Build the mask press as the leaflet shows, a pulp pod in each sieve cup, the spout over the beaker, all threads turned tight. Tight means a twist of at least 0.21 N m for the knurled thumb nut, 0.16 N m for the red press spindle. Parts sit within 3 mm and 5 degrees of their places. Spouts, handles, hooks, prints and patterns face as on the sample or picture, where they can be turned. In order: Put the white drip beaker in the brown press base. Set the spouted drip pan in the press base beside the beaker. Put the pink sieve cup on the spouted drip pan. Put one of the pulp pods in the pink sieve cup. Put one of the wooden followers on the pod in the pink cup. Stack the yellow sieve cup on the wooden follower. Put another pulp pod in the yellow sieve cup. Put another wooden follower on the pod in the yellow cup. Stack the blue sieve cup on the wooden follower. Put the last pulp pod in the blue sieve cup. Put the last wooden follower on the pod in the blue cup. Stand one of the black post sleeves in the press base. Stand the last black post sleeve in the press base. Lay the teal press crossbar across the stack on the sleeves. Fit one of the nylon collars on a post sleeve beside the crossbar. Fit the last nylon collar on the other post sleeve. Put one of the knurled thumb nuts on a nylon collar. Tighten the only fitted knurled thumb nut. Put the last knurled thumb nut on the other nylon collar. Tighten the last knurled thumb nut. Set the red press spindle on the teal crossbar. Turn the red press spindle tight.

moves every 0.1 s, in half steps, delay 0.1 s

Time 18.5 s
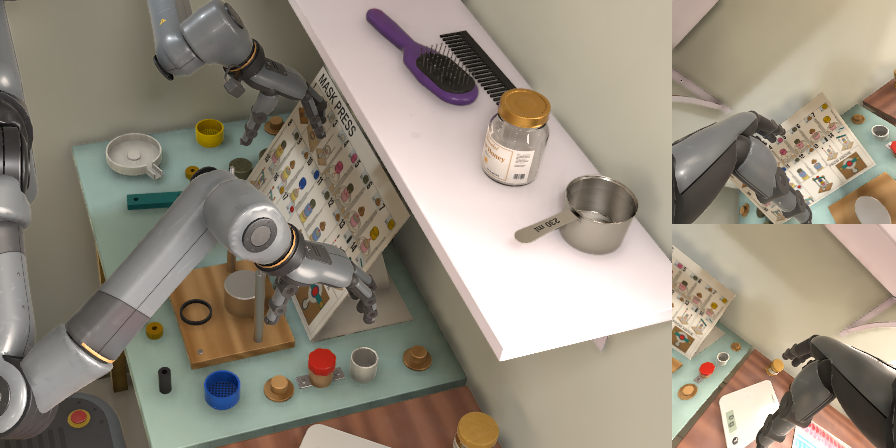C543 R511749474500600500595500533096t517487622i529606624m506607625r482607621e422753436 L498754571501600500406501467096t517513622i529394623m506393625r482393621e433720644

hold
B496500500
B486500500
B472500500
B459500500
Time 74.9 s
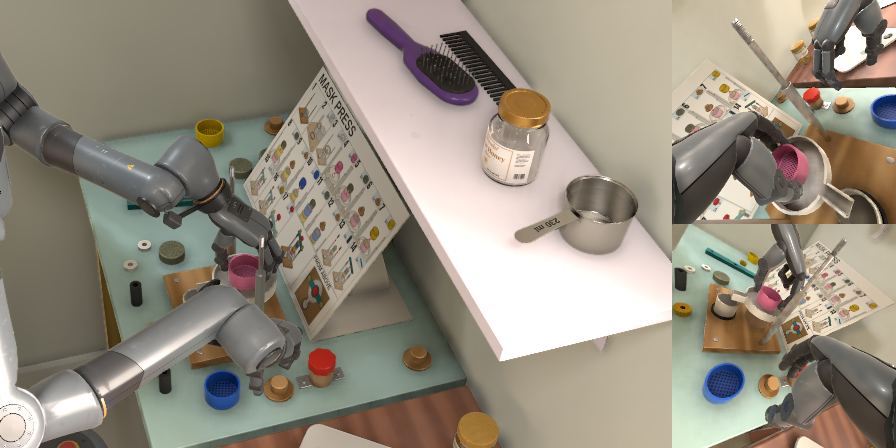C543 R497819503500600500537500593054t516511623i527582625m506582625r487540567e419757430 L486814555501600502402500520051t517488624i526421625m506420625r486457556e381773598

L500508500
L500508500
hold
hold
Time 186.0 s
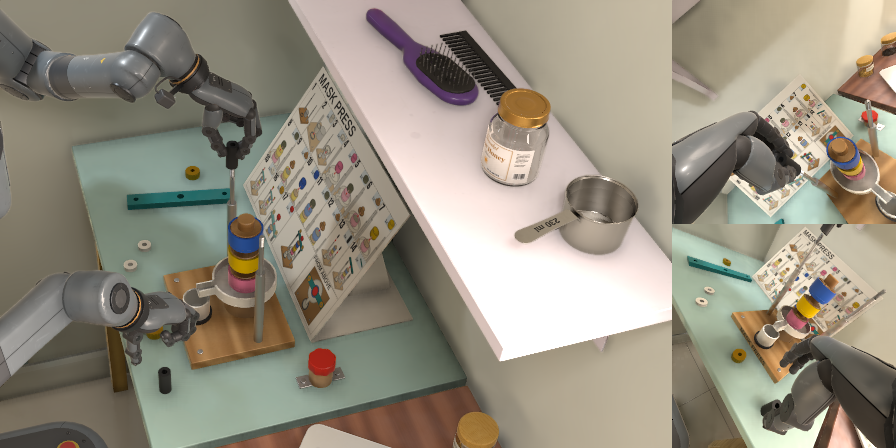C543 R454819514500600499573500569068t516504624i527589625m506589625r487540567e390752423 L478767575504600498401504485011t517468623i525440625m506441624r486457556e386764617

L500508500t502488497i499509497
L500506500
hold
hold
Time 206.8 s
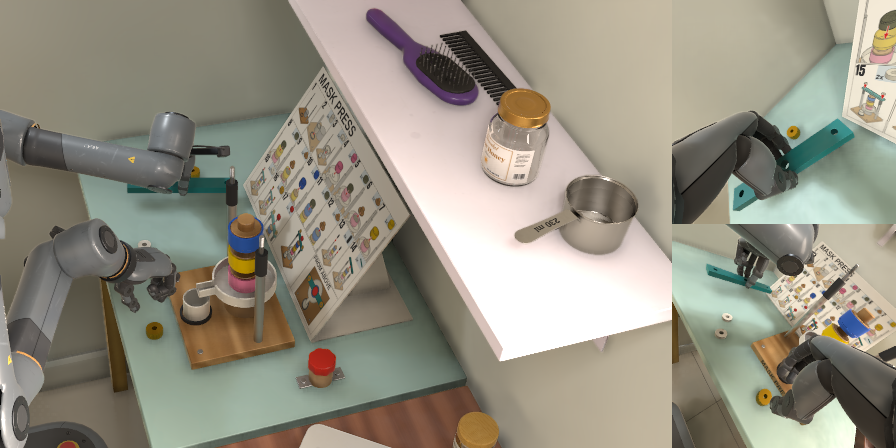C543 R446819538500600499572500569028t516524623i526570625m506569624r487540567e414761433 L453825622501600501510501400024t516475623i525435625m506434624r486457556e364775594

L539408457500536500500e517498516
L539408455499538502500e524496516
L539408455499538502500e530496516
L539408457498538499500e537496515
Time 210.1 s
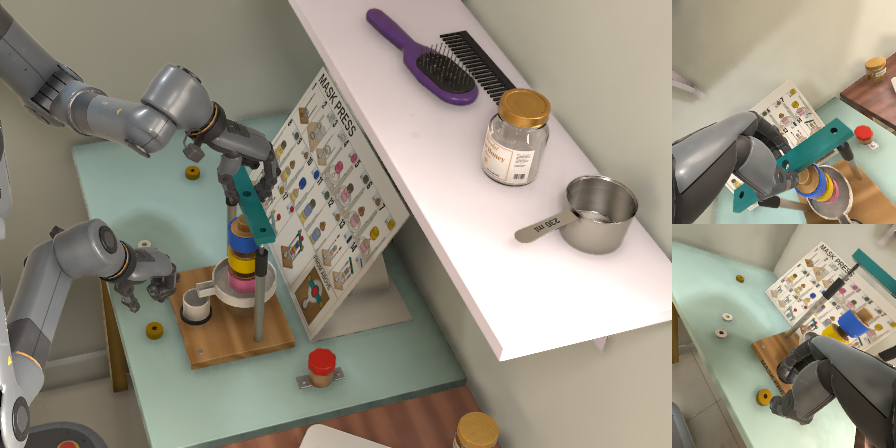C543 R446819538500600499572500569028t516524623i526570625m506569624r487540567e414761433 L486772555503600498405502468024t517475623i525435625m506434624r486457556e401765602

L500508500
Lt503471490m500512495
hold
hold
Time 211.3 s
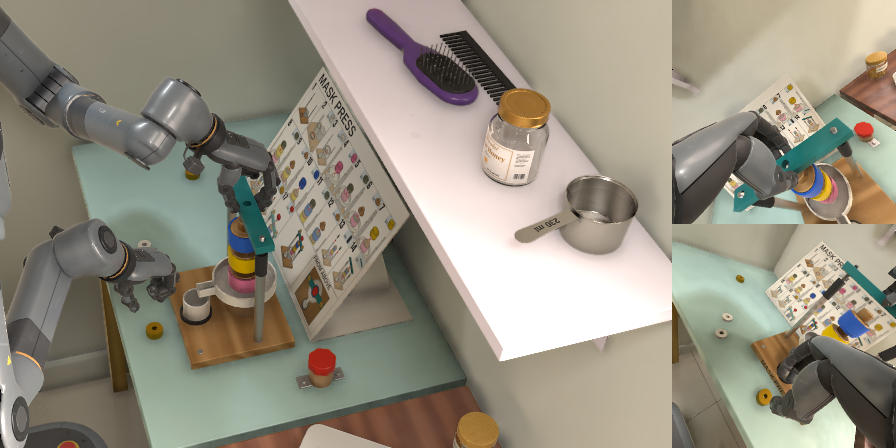C543 R446819538500600499572500569028t516524623i526570625m506569624r487540567e414761433 L486777555503600499405503468024t517475623i525435625m506434624r486457556e399766603

L498504499
L499506497
L501508498
L500512500
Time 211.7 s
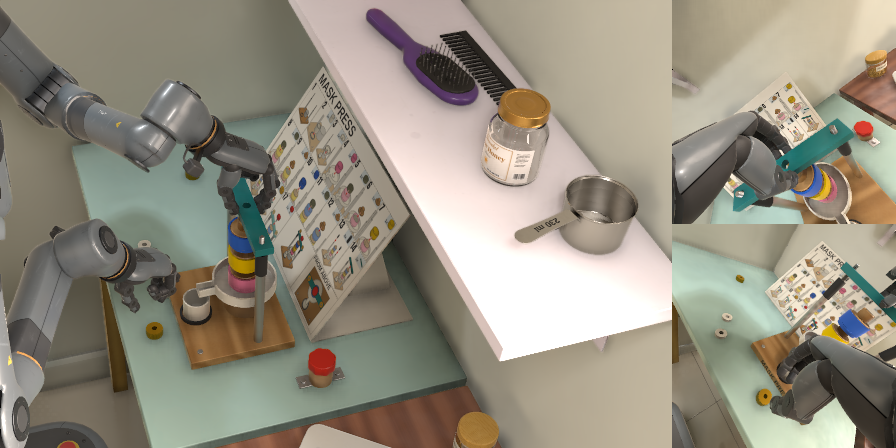C543 R446819538500600499572500569028t516524623i526570625m506569624r487540567e414761433 L486779555503600499405503468024t517475623i525435625m506434624r486457556e398766603

L499512502
L500510500
hold
hold
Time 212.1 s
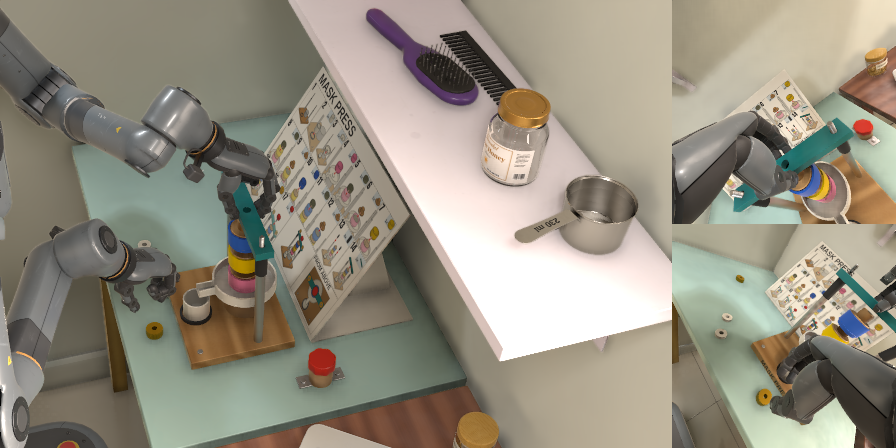C543 R446819538500600499572500569028t516524623i526570625m506569624r487540567e414761433 L486781555503600499405503468024t517475623i525435625m506434624r486457556e397767603

L500504500t503476492m500508497
Lt502480495i499509498
Lt501496501i501491502m500520483r500501502
Lt500519502i502475502m500525465r500501505
Lt500530500i503467500m500522457r500501505
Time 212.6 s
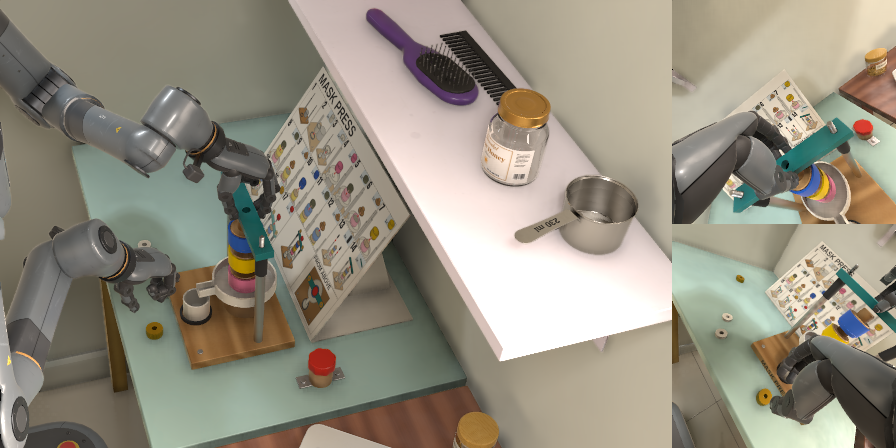C543 R446819538500600499572500569028t516524623i526570625m506569624r487540567e414761433 L486781555503600499405503468027t517478624i525432626m506436621r486457557e397767603

Lt500532497i503469497m500518462r500502507
Li502482496m500513472r500502507
Lt500512497m500502492r500501505
Lm500500495
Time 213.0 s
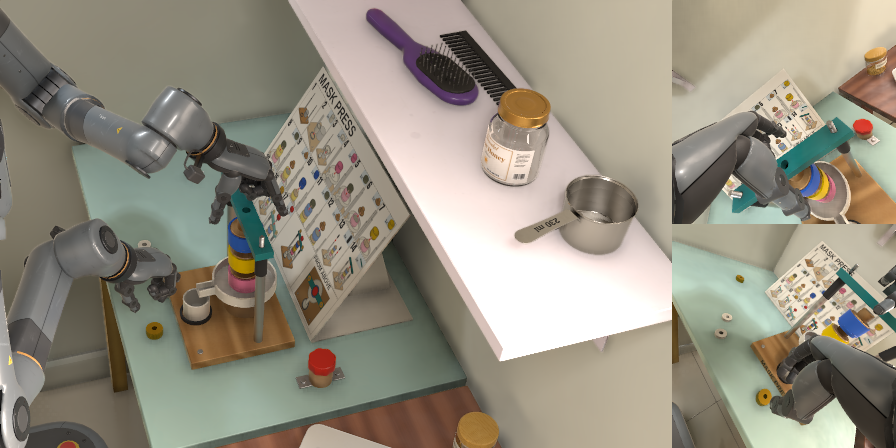C543 R446819538500600499572500569028t516524623i526570625m506569624r487540567e414761433 L486781555503600499405503468067t517510623i529397625m506456580r487460565e397767603

R504502501500502500500 Lm500500496
L503496503502500501500t500490502i499505501
L497478507503500503500t500488502i499511501
L489466522503496503500i499512500
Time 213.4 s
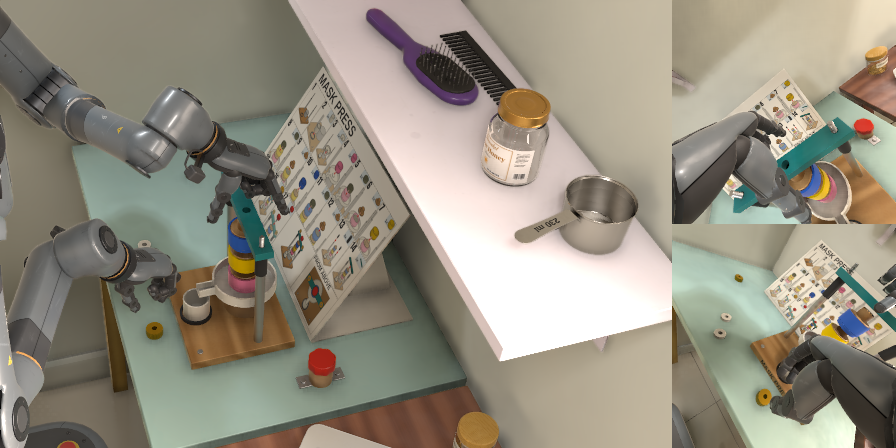C543 R446819538500600499573500568028t516524623i526570625m506569624r487540567e413761433 L486781555503600500405502468065t517508623i529399625m506456576r487460567e397767603

L477468551501492503500t500491499i499509499
L466476579501488503500t500490494i499508494e465498538
L461482592501486503500t500489489i499511487e454498546
L458490589500486500500t500488485i499512485e447502541
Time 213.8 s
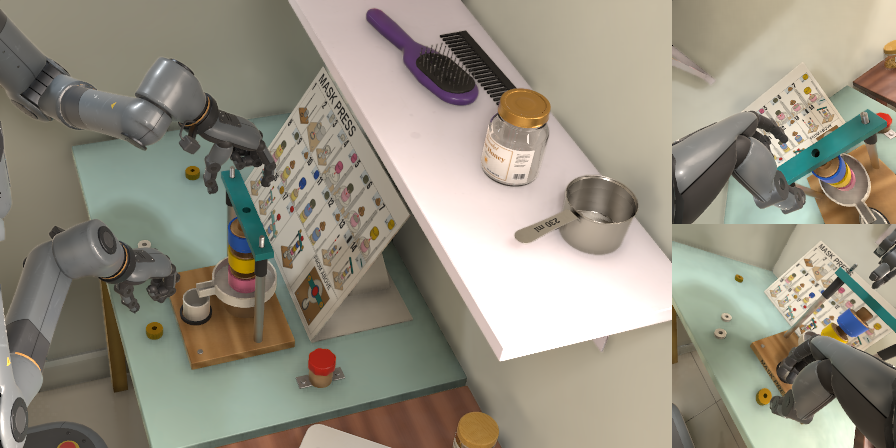C543 R446819538500600500573500568028t516524623i526570625m506569624r487540567e413761433 L481774567501600501408501462043t517494621i527413622m506456575r487460567e395766607

L453506574500486500500t500490489i499510489e437504533
L451526558500488500500t500490493i499509495
L451548543502490501500t500498500i500502499m500500499
L449568531502490501500t500498499i500501500
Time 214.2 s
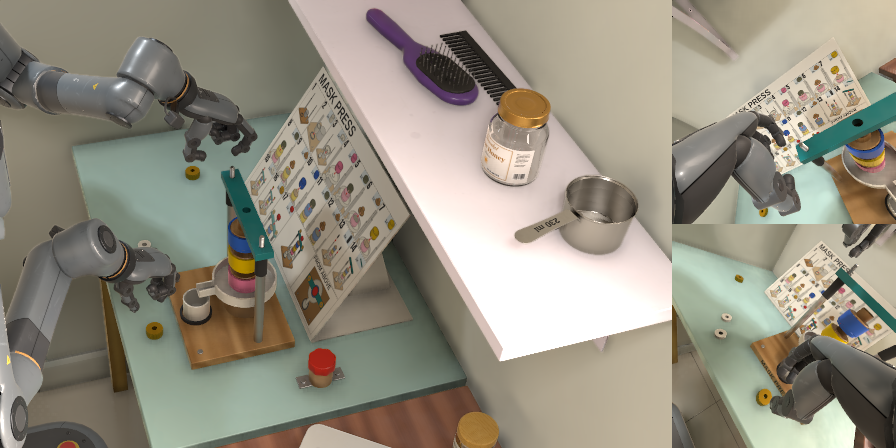C543 R446819538500600499573500568028t516524623i526570625m506569624r487540567e413761433 L472776581501600500411501454026t517483608i526426609m506456575r487460567e381767615

L446580522500490500500t500498499i500502499
L445588515500492500500t501491497i499509497m500500498r500500498
L444592512500492500500t500500499i500501500m500500501r500500501
L445592513500492500500t500499500i500502500m500500501r500501500e427486505
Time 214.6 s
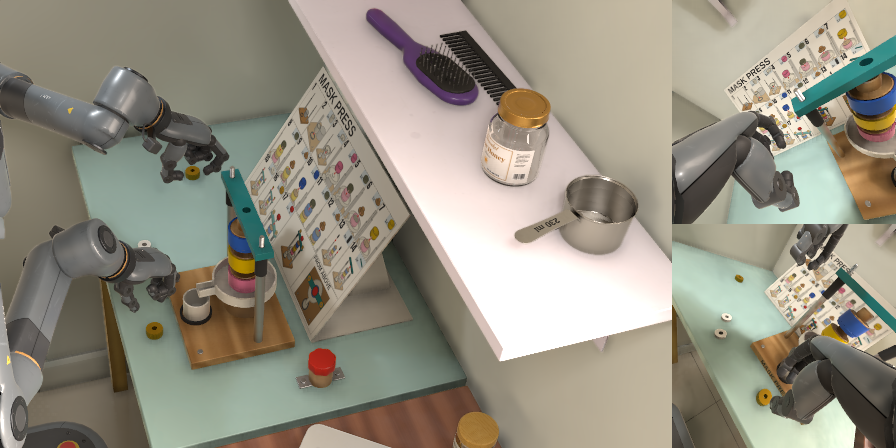C543 R446819538500600499573500568028t516524623i526570625m506569624r487540567e413761433 L459795587501600501415501448017t518477607i526432607m506456574r487459566e362767616

L445592513500492500500i500497502r500500501e436484505
L445592513500492500500t500500501e440484500
L445594515500492500500e446484496
L445592513500492500500i500499500e454486492
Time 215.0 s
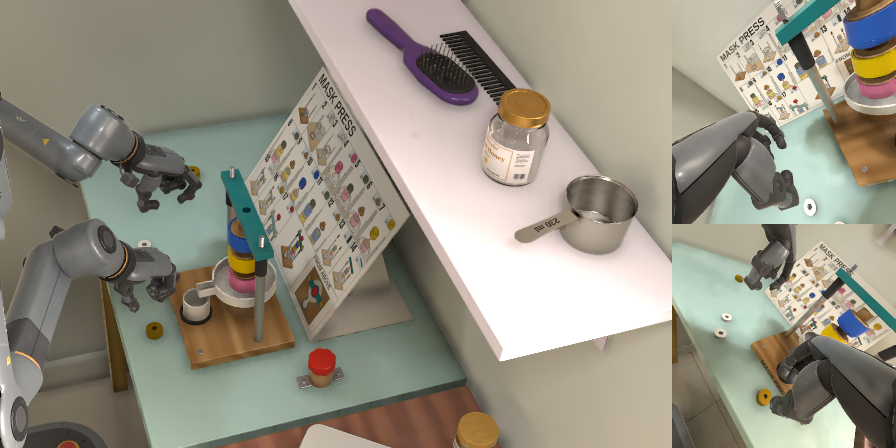C543 R446819538500600499573500568028t516524623i526570625m506569624r487540567e413761433 L448815590500600501418501443019t517478607i526430609m506456575r487460567e347764617

L448586512500492500500e461490491
L458576509500494500500e474494490
L476562506e488500491
L490542503500498500500e499502493
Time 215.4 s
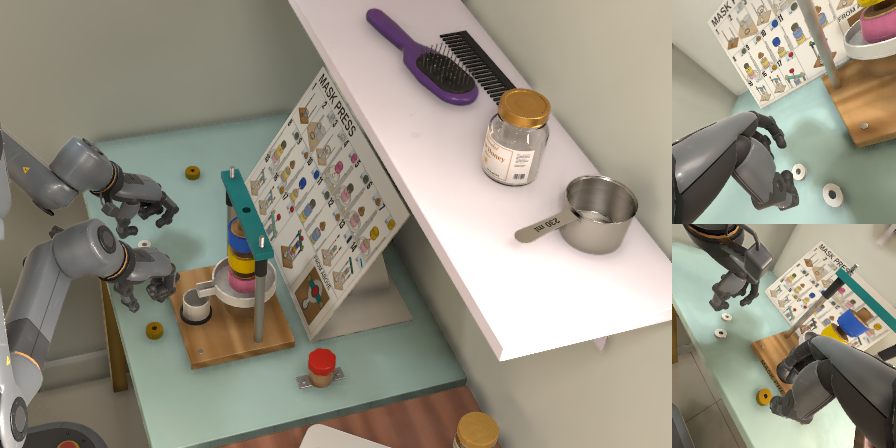C543 R446819538500600499573500568028t516524623i526570625m506569624r487540567e413761433 L438831592500600500421500439019t517478608i526429609m506456575r487460567e339761615

L497518501
hold
hold
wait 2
L500512500
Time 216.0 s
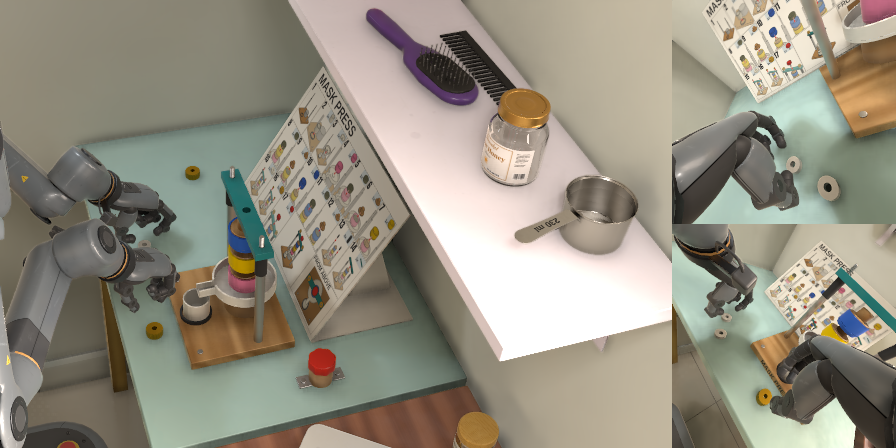C543 R446819538500600499573500568028t516524623i526570625m506569624r487540567e413761433 L437836592500600500421500438019t517478608i526429609m506456575r487460567e339762614

L500526500
L501532498
L500528500
L500516500
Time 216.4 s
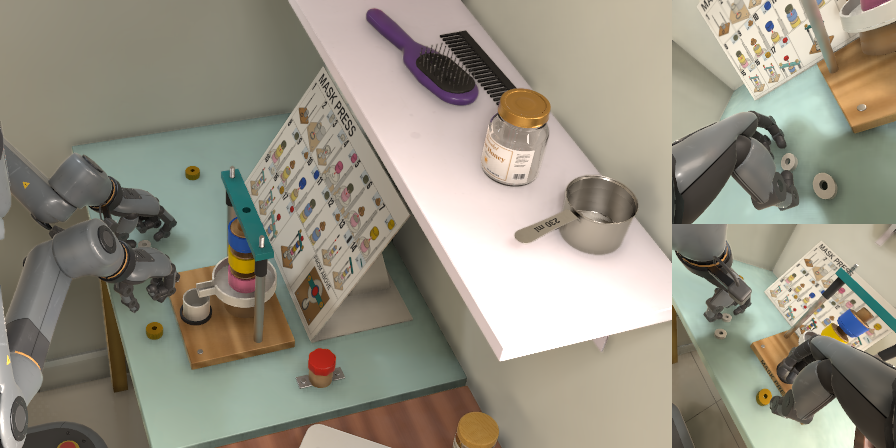C543 R446819538500600499573500568028t516524623i526570625m506569624r487540567e413761433 L437841592500600500421500438019t517478608i526429609m506456575r487460567e340763613

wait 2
Lt500501500
Lt500497500i500502500
Lt500495500i499504500
hold
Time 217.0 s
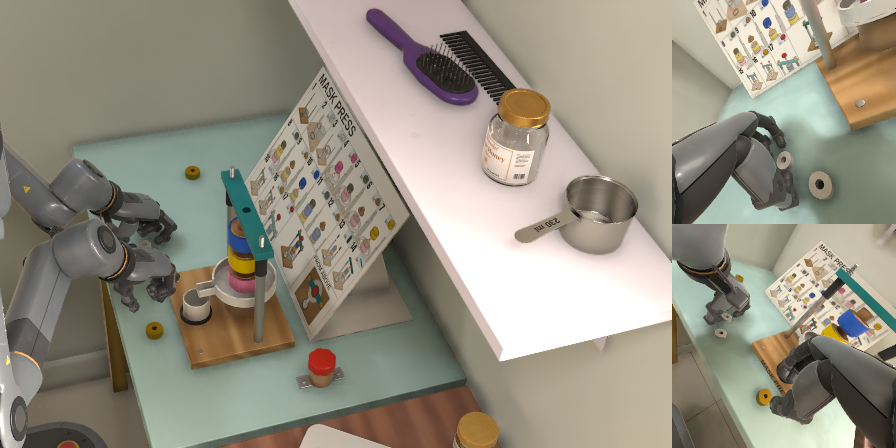C543 R446819538500600499573500568028t516524623i526570625m506569624r487540567e413761433 L437842592500600500421501438019t517478607i526429608m506456575r487460567e340763612

Li499504500
Li499504501
Li499504501
Lt500498500i500504500
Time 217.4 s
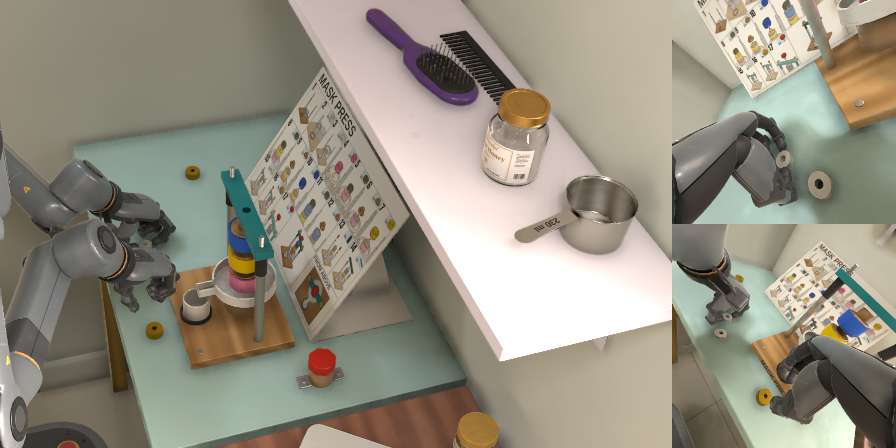C543 R446819538500600500573500568028t516524623i526570625m506569624r487540567e413761433 L437842592500600500421500438012t517474607i526434608m506456575r487460567e340763612

Lt500500501i500500501
Lt500499499i500501499m500500499r500500499
Lt501498499i500503499m500500497r500500497
hold
Lt501497499i500504499m500500497r500500497
Lm500500497r500500497
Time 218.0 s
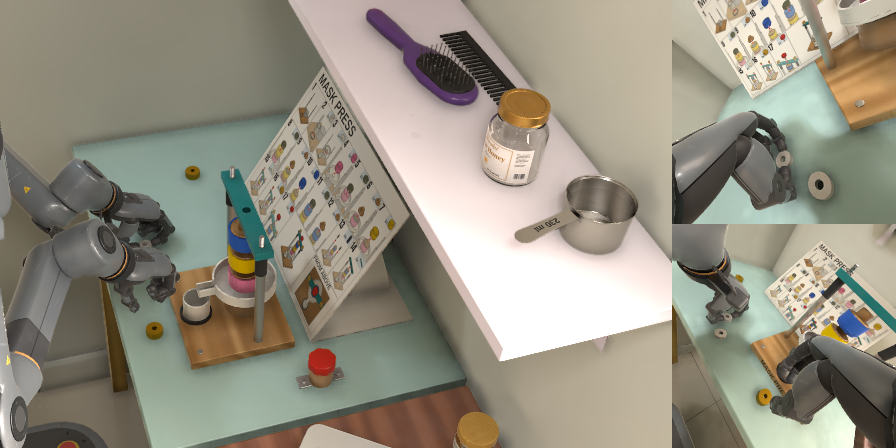C543 R446819538500600499573500568028t516524623i526570625m506569624r487540567e413761433 L437842592500600500421501438010t518472607i525436608m506456573r487460564e340763612

L497494501m500500497r500500497
L498482499t500498500m500500497r500500497
L504460500m500500497r500500497
L513442499500502500500t500499500i500502499r500499498e500492515
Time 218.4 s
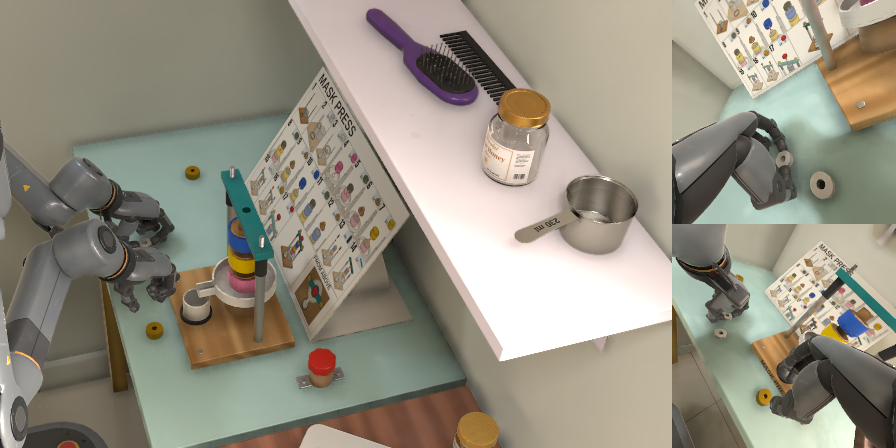C543 R446819538500600499573500568028t516524623i526570625m506569624r487540567e413761433 L437841592500600500421500438009t518472607i525437609m506456569r487460561e340763613

L528426494500506500500r500499500e513496520
L542414491500510500500e526502517
L549408491502510501500m500500501r500500502e535506514
L551408490502510501500e542508513
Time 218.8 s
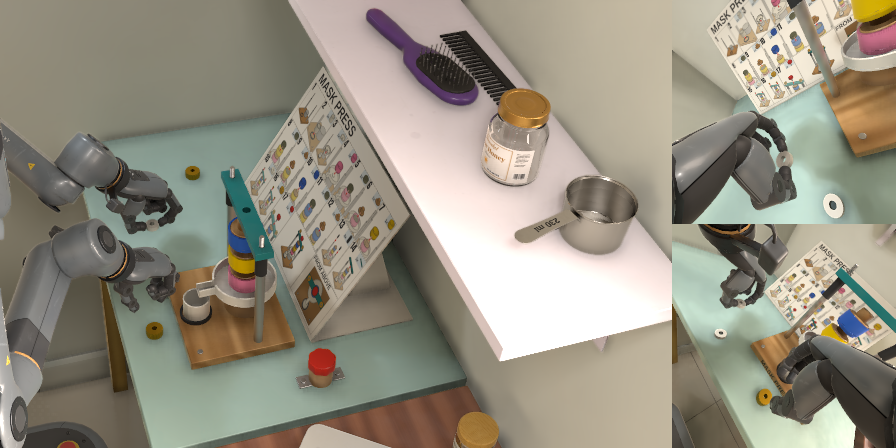C543 R446819538500600499573500568028t516524623i526570625m506569624r487540567e413761433 L442826591501600500419501441010t517472607i525436609m506456567r487459560e342762616

L552408488500510500500e548510510
L551408490500510500500e555510509
L551406490500510500500e560510507
L551406490500510500500e567510505
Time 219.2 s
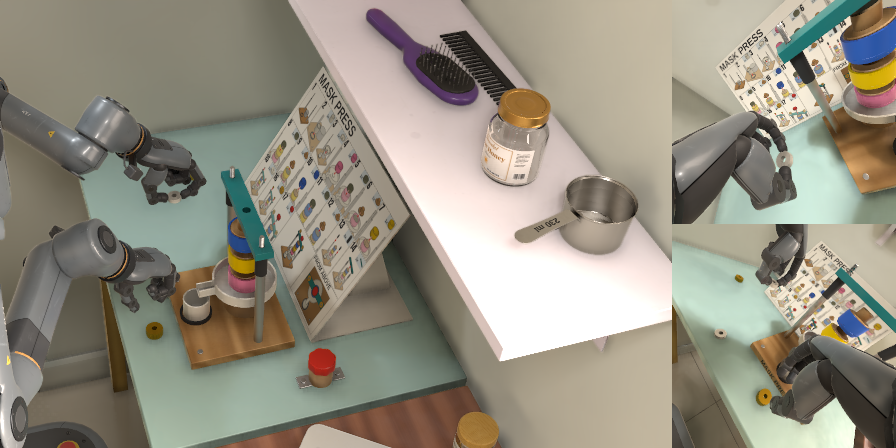C543 R446819538500600499573500568028t516524623i526570625m506569624r487540567e413761433 L453806589501600501415501448010t517472608i525436608m506456568r487459561e352764618

L550408488500510500500e574508504
L552410484500512500500e581506502
L556418477500514500500e588502496
L558428467500516500500e592498491
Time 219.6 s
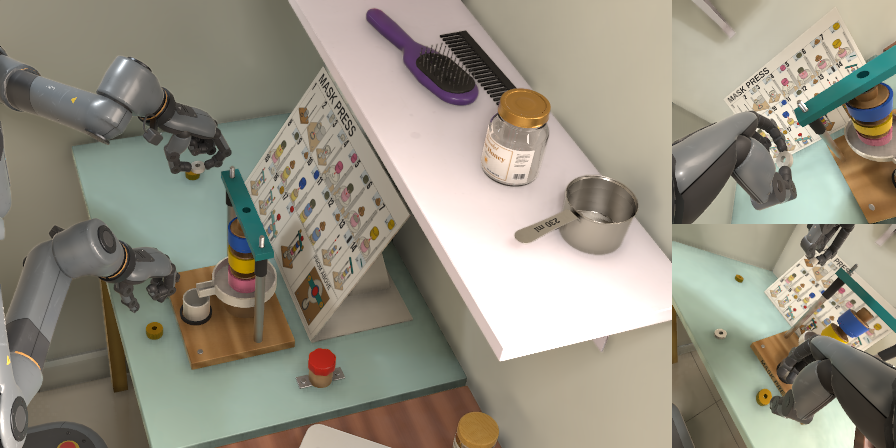C543 R446819538500600499573500568028t516524623i526570625m506569624r487540567e413761433 L464786586501600501411501454010t517472608i525436608m506456568r487459561e367766619

L557442460500518500500
L550458460500518500500
L533482470500512500500
L517502485500506500500
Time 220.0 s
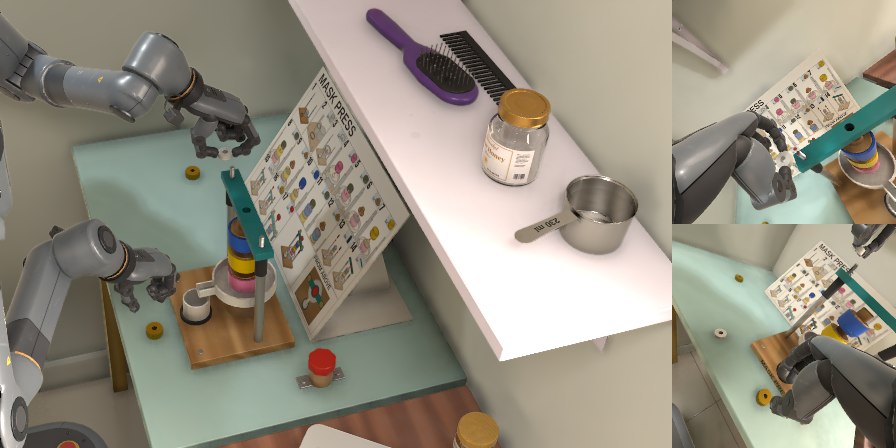C543 R446819538500600499573500568028t516524623i526570625m506569624r487540567e413761433 L476773578501600501406501466010t517472608i525436608m506456568r487459561e386765617

L504514495
L500518500
L500512500
hold
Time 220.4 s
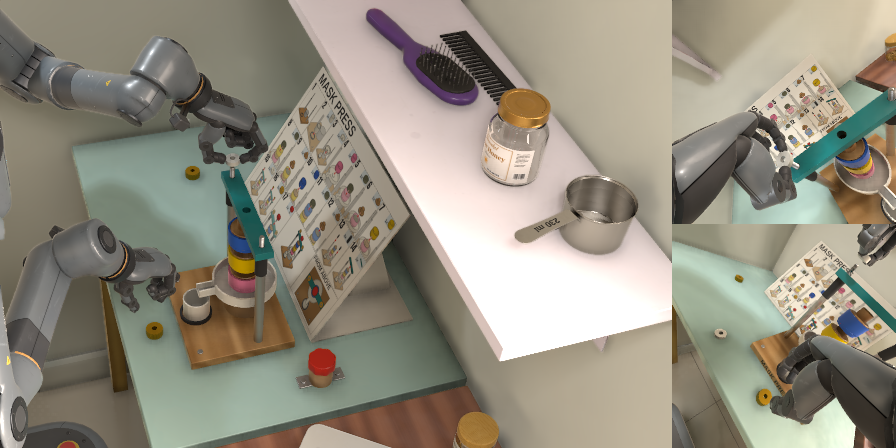C543 R446819538500600499573500568028t516524623i526570625m506569624r487540567e413761433 L478775576501600501405501469010t517472608i525436608m506456568r487459561e387765616

hold
hold
hold
L500502500497500501500
L500506500496500500500
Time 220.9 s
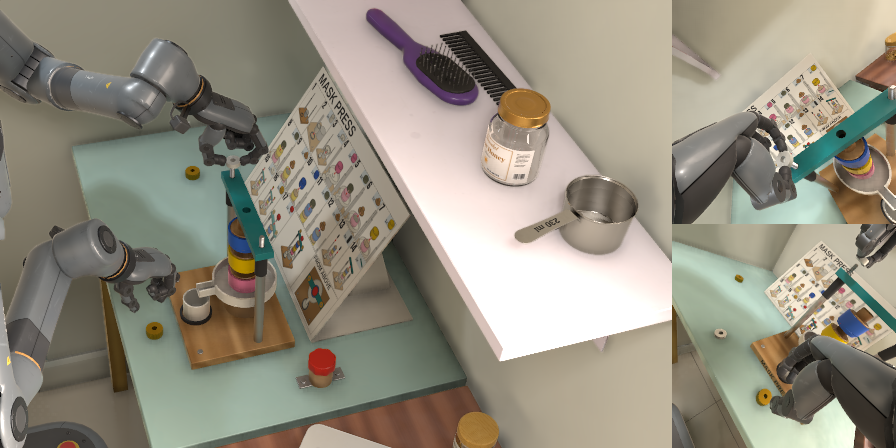C543 R446819538500600499573500568028t516524623i526570625m506569624r487540567e413761433 L479775576501600501405501469010t517472608i525436608m506456568r487459561e387765616

L500508500
L500508500497500501500
L500508500
L500508500
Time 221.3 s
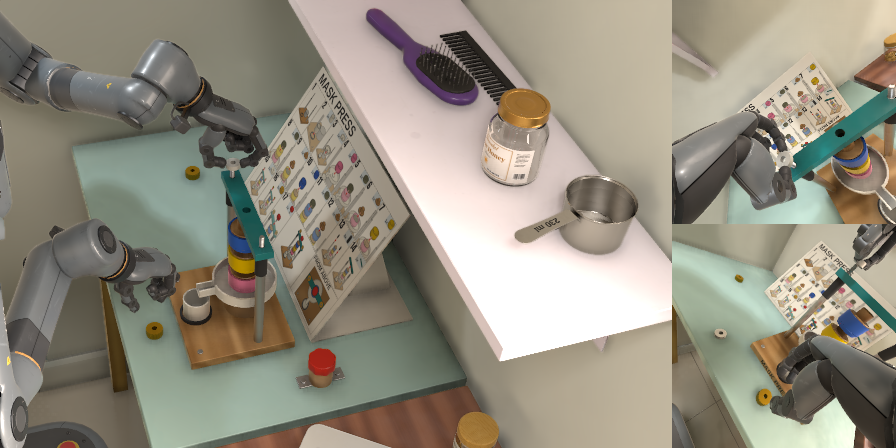C543 R446819538500600499573500568028t516524623i526570625m506569624r487540567e413761433 L479777576500600499405500469010t517472608i525436608m506456568r487459561e386765616

L500508500
L500508500
hold
L500502500
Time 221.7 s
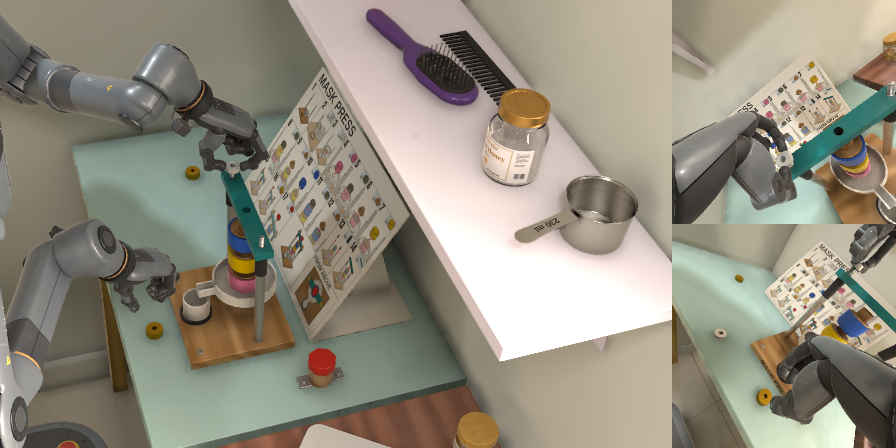C543 R446819538500600499573500568028t516524623i526570625m506569624r487540567e413761433 L479778576500600498405499469010t517472607i525436608m506456568r487459561e385765616

hold
hold
L500508500499500504500
L500518500497500507500
L502518501
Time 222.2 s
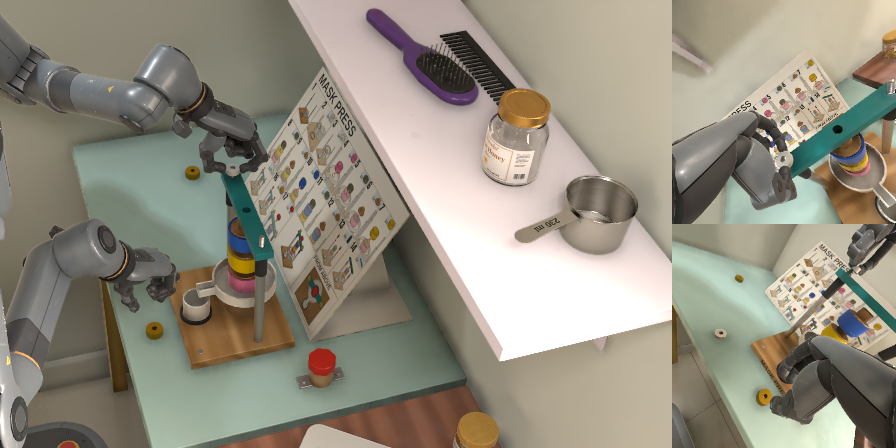C543 R446819538500600499573500568028t516524623i526570625m506569624r487540567e413761433 L478780576498600498405497469010t517472607i525436608m506456568r487459561e385766615

L502514501501500503500
L500508500
L499504502499500502500
hold
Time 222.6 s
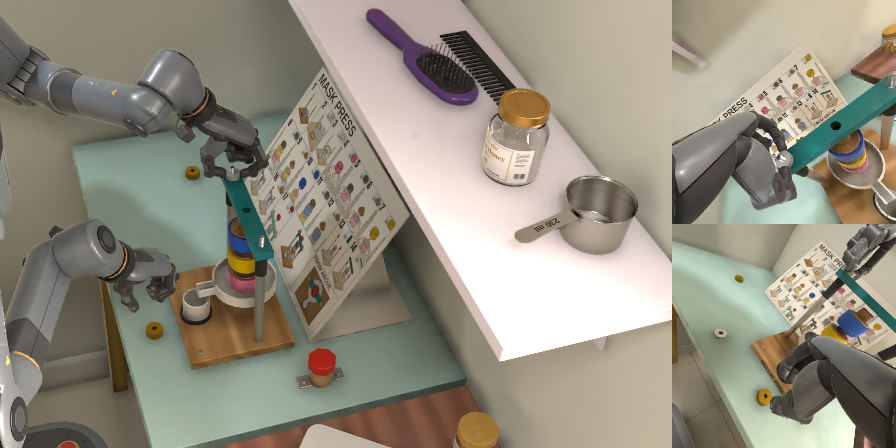C543 R446819538500600500573500568028t516524623i526570625m506569624r487540567e413761433 L479782576496600498405496469010t517472607i525437608m506456568r487459561e385766615

Lt499498499i500502501
R503498499 Li500502500
R506486496 Lt500499500i500501500
R513476488 Lt501501500i500499500
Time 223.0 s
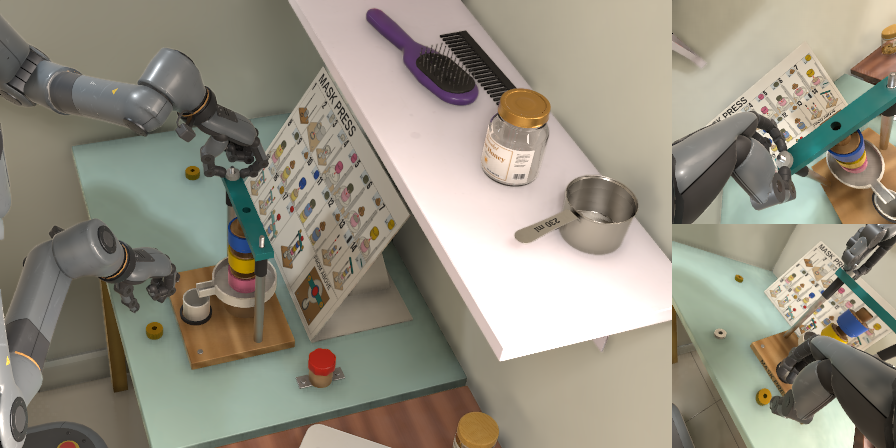C543 R446819538500600499573500568028t516524623i526570625m506569624r487540567e413761433 L479782576496600497405495469010t517472607i525437608m506456568r487459561e385766615

R537486465 L500504500t501502500i500498500
R560504442 Lt500503500i500497500
R573512430e529444449 Lt500503500i500497500
R571512431e529444455 L500500500t500505501i501494501m500500501r500500501
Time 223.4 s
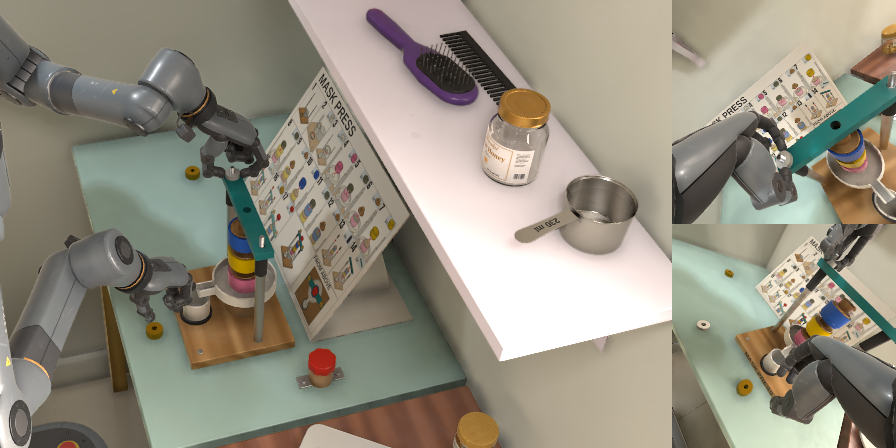C543 R455817529500600500573500568028t516524623i526570625m506569624r487540567e416755427 L479782576496600497405495469013t517475607i526435607m506456568r487459561e385766615

R556510445e519456469 L499484502503500497500t500504500i500493501m500500504r500501503
R536508463e510472480 L495468507505498493500t500502500i501493502m500500505r500501504
R518504481 L481476527505494493500i500497501m500500505r500501504
L464500546502488494500i500500501
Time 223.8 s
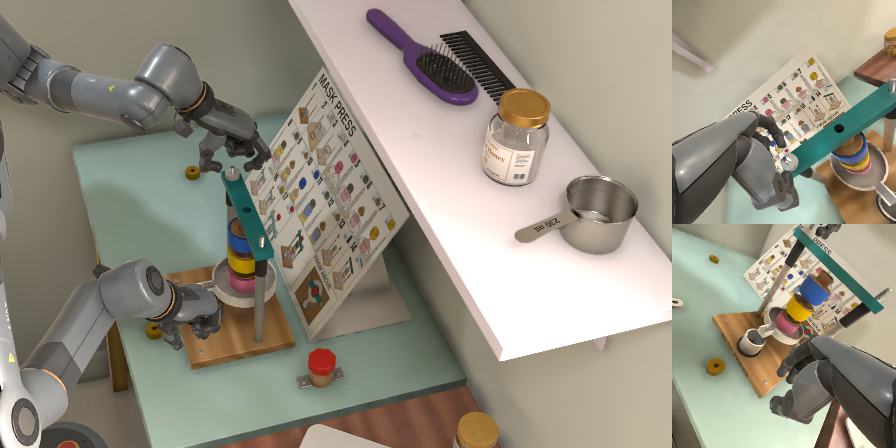C543 R466819519500600500573500569028t516524623i526570625m506569624r487540567e421746420 L478778577499600499405499468020t517479608i526428609m506456572r487460564e385765615

L451532547501486496500i500501500r500500502
L443556535501488498500e418498517
L437574513500492500500e414496511
L435582496500494500500
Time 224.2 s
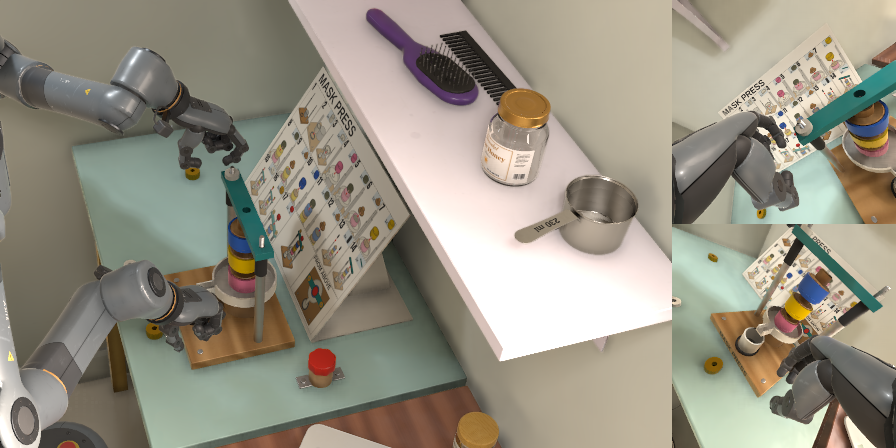C543 R466819519500600500573500568028t516524623i526570625m506569624r487540567e421745420 L467786586501600500409501459020t517478608i526429609m506456574r487460567e371765619

L434586487502496501500
L435586485502496501500
L435586485500496500500
L434588487e436486494
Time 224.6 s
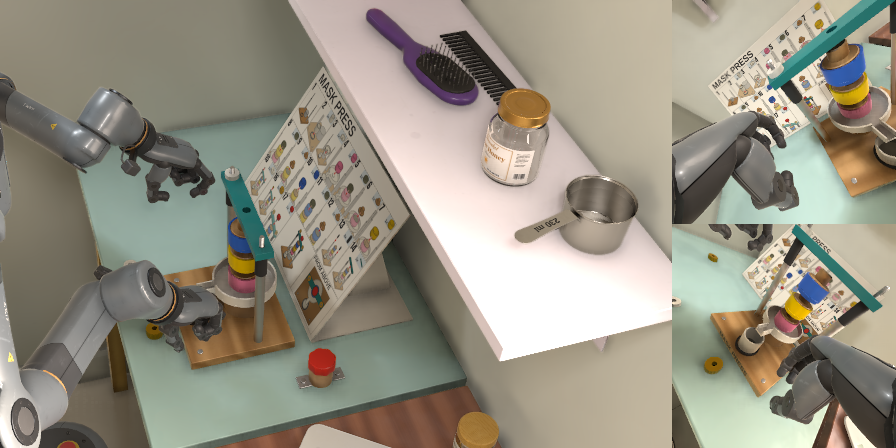C543 R466819518500600500573500568028t516524623i526570625m506569624r487540567e421746420 L453805583501600501410501456020t517478608i526429609m506456574r487460567e354765618

L434588487500496500500e442484494
L434586487e449486488
L436584487500496500500e456490487
L444578489
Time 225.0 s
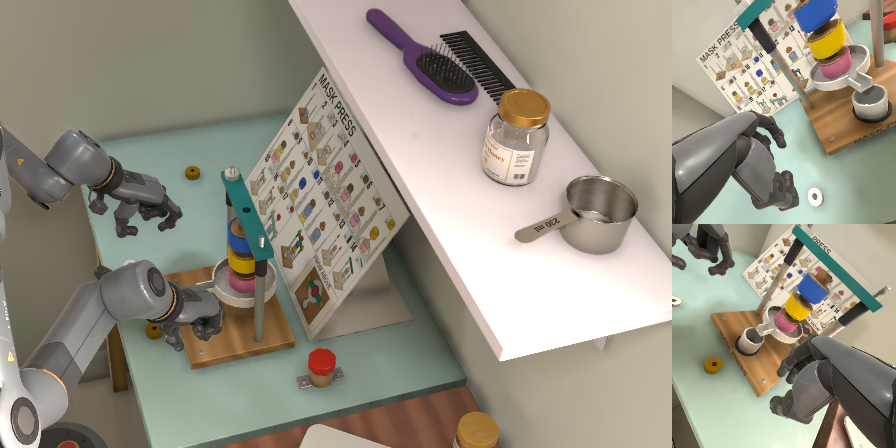C543 R466819519500600500573500568028t516524623i526570625m506569624r487540567e421745420 L439824581501600501411501454020t517478608i526429609m506456574r487460567e341762616

L464562492
L484546496
L496526499
hold
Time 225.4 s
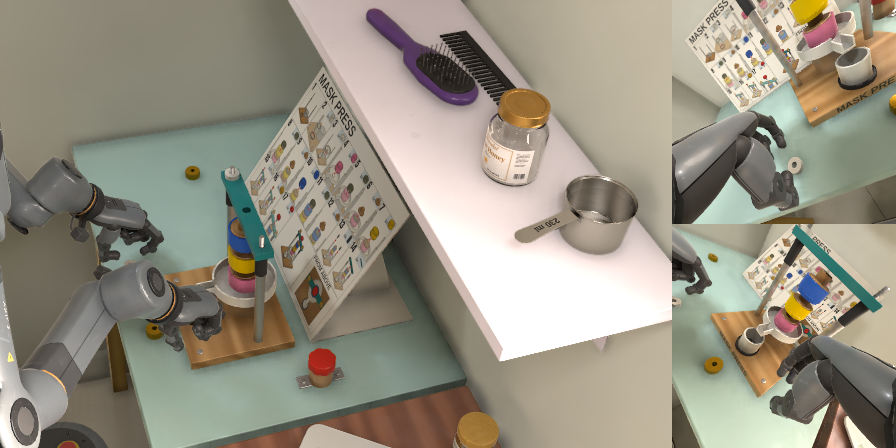C543 R466819519501600500573500568028t516524623i526570625m506569624r487540567e421746420 L432836579501600501411501454020t517478608i526429609m506456574r487460567e337761613

hold
hold
hold
L499512502500498500500
L500526500
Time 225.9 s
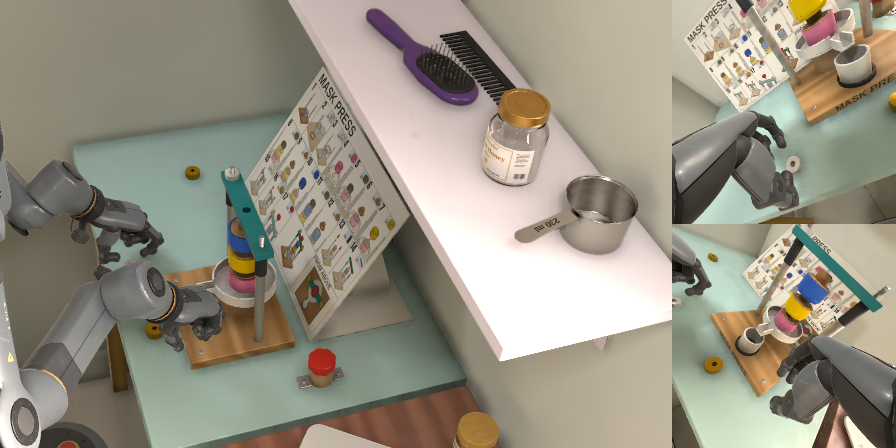C543 R466819519501600500573500568028t516524623i526570625m506569624r487540567e421746420 L432837579501600501411501454020t517478608i526429609m506456574r487460567e337761613

L500530500
L500526500
L500516500
hold
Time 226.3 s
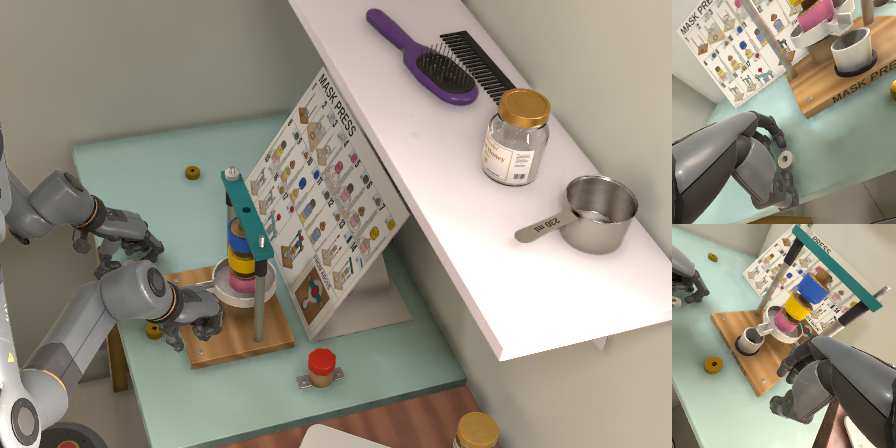C543 R466819519501600500573500568028t516524623i526570625m506569624r487540567e421746420 L432842579501600501412501453020t517478607i526429609m506456574r487460567e338763612

L500504500
hold
Lt501498500i500502500
Lt500496500i499504500
hold
Lt500496501i500504501
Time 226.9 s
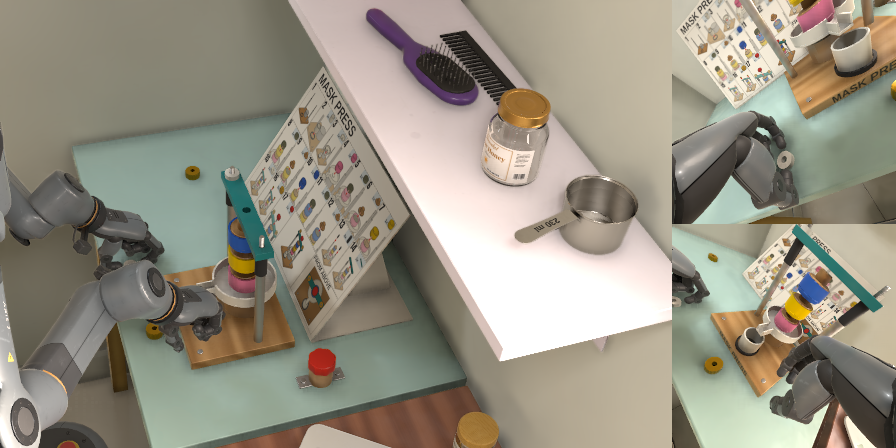C543 R466819519501600500573500568028t516524623i526570625m506569624r487540567e421746420 L432842579501600500412501453017t517477607i526431608m506456574r487460567e338763611

Li499504501
Li499504501
Lt500498500i499505500
Lt500497500i499505500
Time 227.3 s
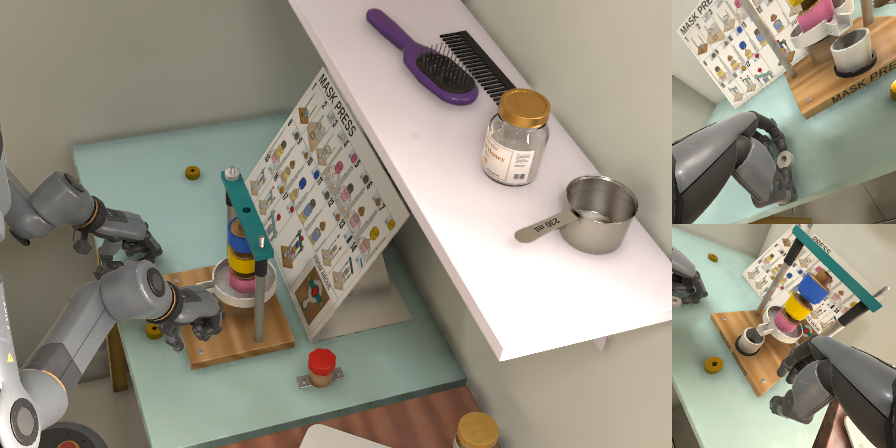C543 R466819518501600500573500568028t516524623i526570625m506569624r487540567e421746420 L433842579501600500412501453011t517474608i526436609m506456574r487460567e338763611

Lt500497500i499505500
Lt500500499i500501500
Lt501498499i500502498m500500497r500500497
hold
